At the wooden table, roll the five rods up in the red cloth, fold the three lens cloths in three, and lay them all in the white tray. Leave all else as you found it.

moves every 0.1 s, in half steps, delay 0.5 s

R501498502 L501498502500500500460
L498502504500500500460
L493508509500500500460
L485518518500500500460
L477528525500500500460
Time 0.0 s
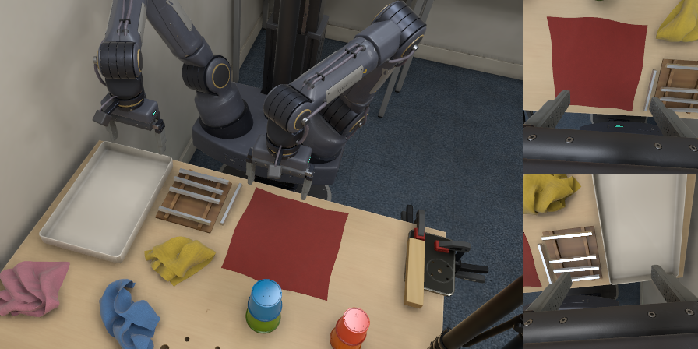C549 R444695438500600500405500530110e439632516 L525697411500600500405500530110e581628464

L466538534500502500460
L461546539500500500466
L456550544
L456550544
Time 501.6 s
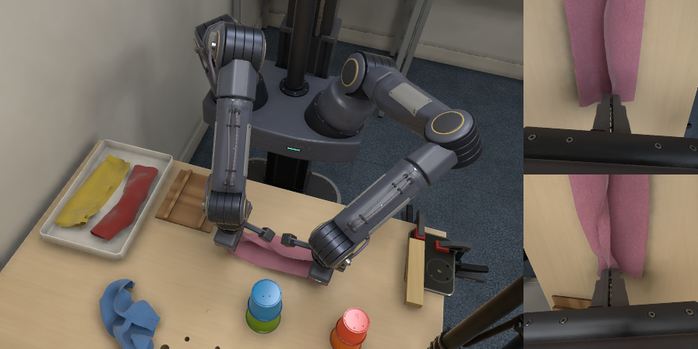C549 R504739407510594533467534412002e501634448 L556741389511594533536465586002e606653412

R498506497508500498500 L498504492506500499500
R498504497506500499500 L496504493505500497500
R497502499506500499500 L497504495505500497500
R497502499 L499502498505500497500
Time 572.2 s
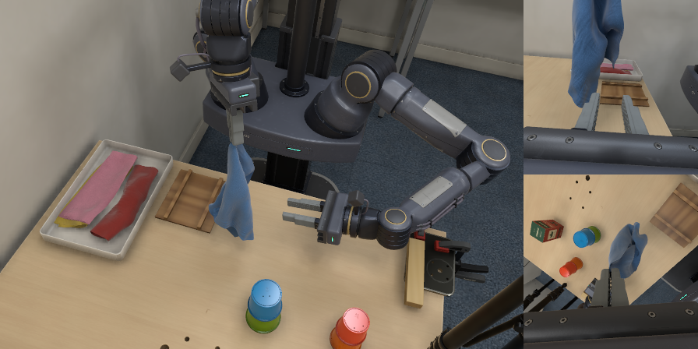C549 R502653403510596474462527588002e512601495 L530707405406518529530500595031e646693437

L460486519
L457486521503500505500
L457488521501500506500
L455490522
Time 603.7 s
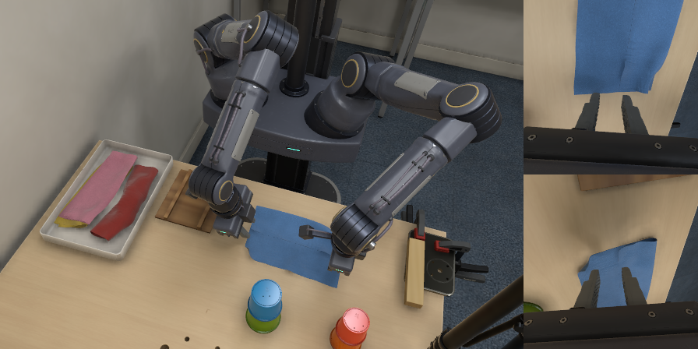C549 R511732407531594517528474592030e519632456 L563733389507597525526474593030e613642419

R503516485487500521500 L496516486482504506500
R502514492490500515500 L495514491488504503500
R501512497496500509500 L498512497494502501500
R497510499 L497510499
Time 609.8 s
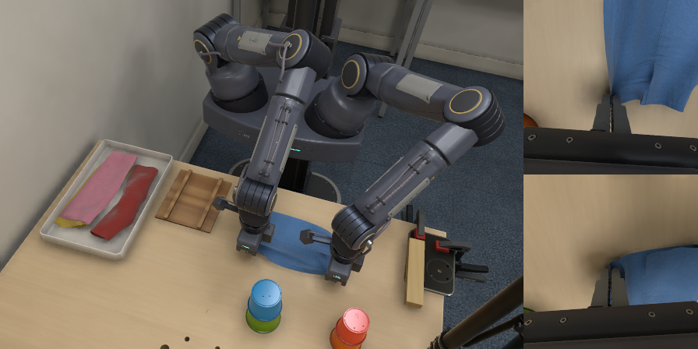C549 R514745401501600505530494595002e535643460 L563745384502600505532494595002e615643419

R503476517494498501500 L503474512494500501500
R505478520490498503500 L504476519490498503500
R505482525487500505500 L505480525487498505500
R504484526484500505500 L506482526487500505500
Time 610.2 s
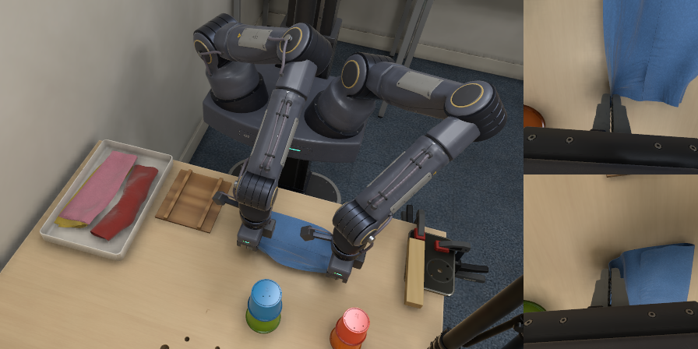C549 R514740402501600505530495595002e535640462 L563740384502600505532495595002e615640421

R505488527484500505500 L506486526484500505500
R505490527484500505500 L506490529484500505500
R506494529487500505500e525490543 L507496531484500505504
R506498529487498505500 L508498530484498505500
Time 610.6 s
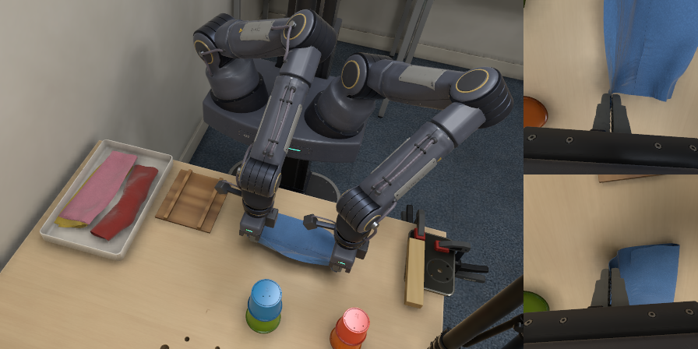C549 R515736405499600499530501595002e538635468 L563735387499600499531501595002e618634426

R506502529484498505500 L508502530484498505500e510480524
R506504529484500505500 L507504531486500504500
R506508529484500505500 L506506529486500504500
R507512528484500505500 L505510527484500505500
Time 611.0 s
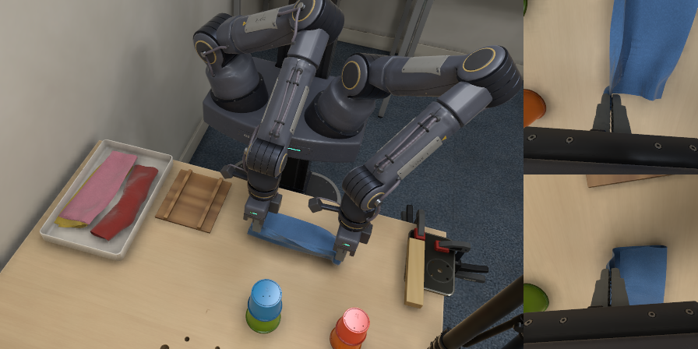C549 R516734411496599488530513595002e542631477 L565734393496599488531513594002e620628433

R505512525484500505500 L505512525485500506500
R504514523484500505500 L505516525485500506500
R504514519484498505500 L505516520486498504500
R503514517486498504500 L503516517484498505500
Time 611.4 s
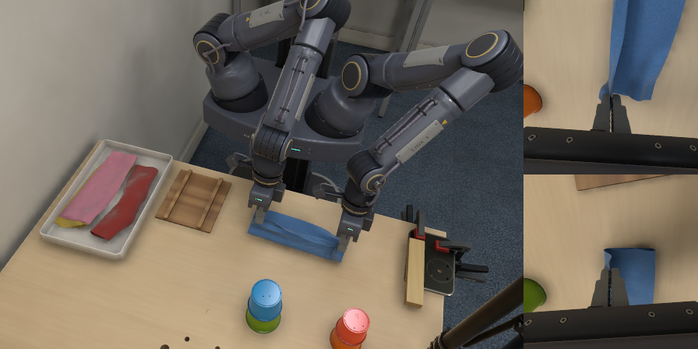C549 R518735416493597477528524593002e546628485 L567735399493597477530524592002e621623437

R503514512486500504500 L501512513484500505500
R500510512487500505500 L500510512486500504500
R498506508490500503500 L500506507490498503500
R499504505492500502500e486490492 L499504505492498502500
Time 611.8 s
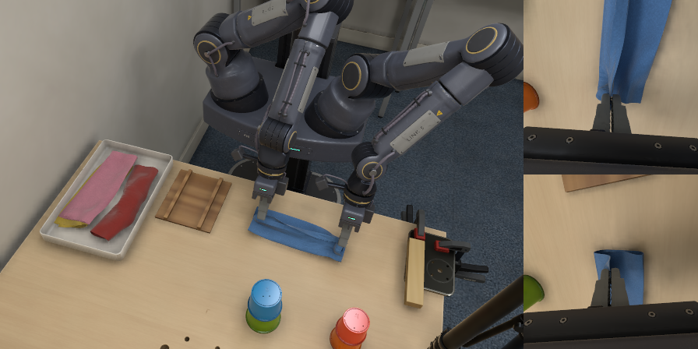C549 R519738421490594466527535590002e547627490 L568738403490594467529534589002e622623438

Re495498496 L499500503
R500500504
hold
hold
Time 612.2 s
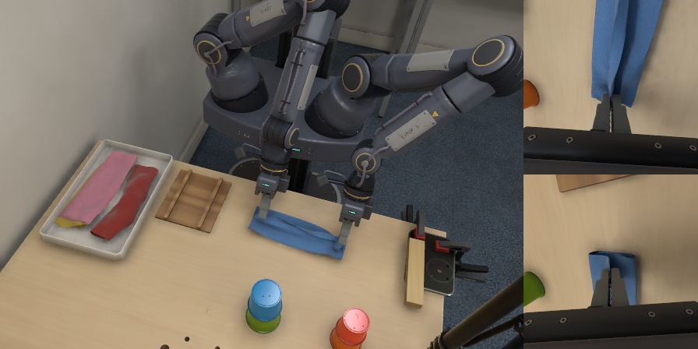C549 R519741423487590458525544586002e543624489 L568740405487590459527543586002e626629437

hold
R498498501500500500516 L498498501500502500516
hold
hold
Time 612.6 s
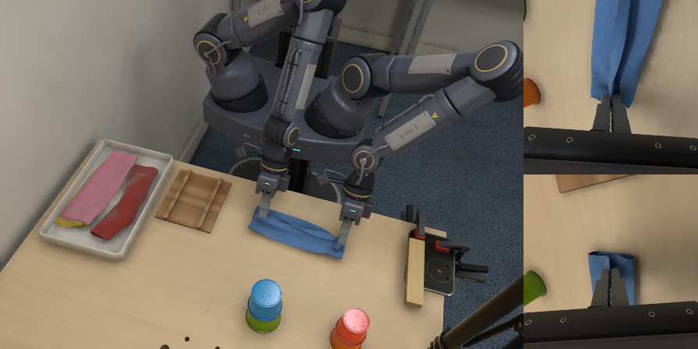C549 R519741423487589457525545585002e543623488 L568741406487589457526545585002e627630436

R499500503
hold
hold
hold
hold
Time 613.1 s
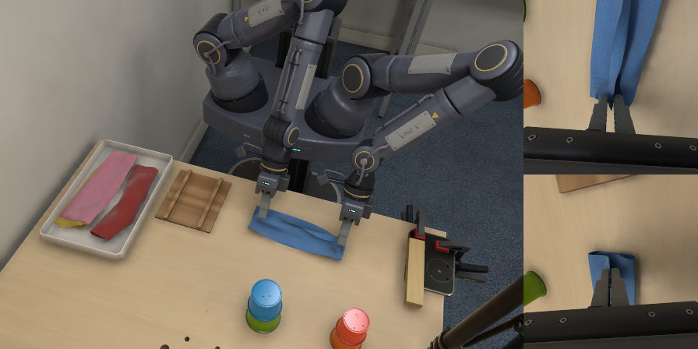C549 R519741423487589457525545586003e543623489 L568741406486589457527545585018e627630436

hold
hold
hold
hold
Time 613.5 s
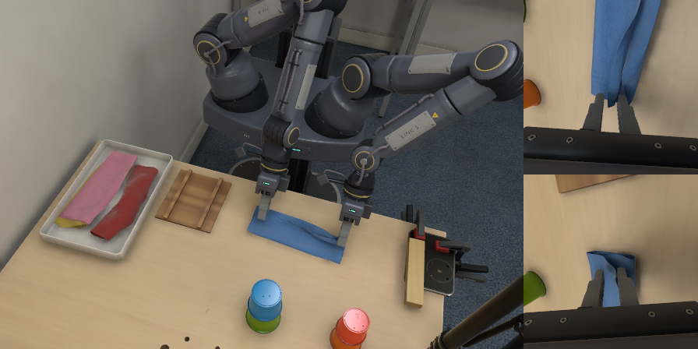C549 R519741423487589457525545586018e543623488 L568741406487589457527545585018e627630436

Re493496495
Re484490489
Re480488486
Re486492488
R499498503e493496495 L499498503
R500496504e500498504 L501496506
R501492509e506498515 L502492511
R502486515e513496527 L504484514
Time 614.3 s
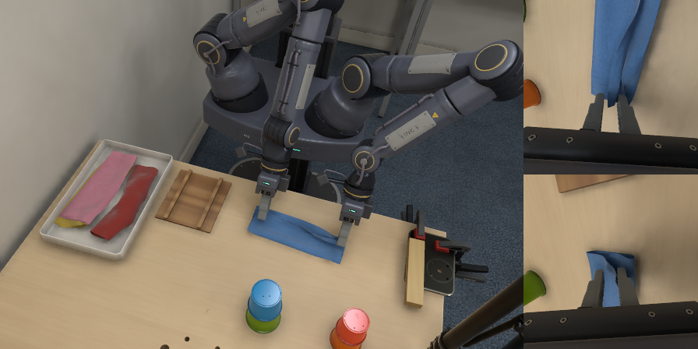C549 R519741423487589457525545586018e540622487 L568741405487589457527545585018e627630436

R505480520e517496537 L504480519
R505478520e520498542 L505478520498498501500
R505478520e520500546 L505478520
R504476519e520502546 L504476519
